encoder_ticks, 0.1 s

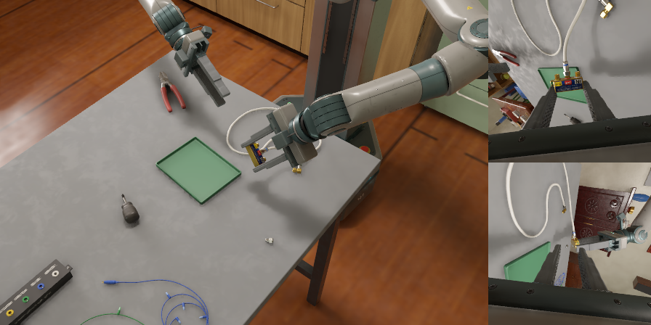R joints 63 32 -75 104 -90 30 -117, 611 101 138, 16 91 -38, 0 38 92, 36. L joints 95 57 -109 91 124 -46 10, 679 275 103, 22 -60 -77, 19 80 -57, 54. Torso joints 665. Camera 1288 821 1020, -48 -45 -76, -69 72 0
2769,2408,1196,3235,1020,2388,714,36,3126,2696,807,3085,3463,1526,2160,54,665

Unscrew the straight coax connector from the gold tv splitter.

2706,2388,1233,3211,1082,2333,611,36,3079,2716,847,3115,3540,1595,2192,44,665
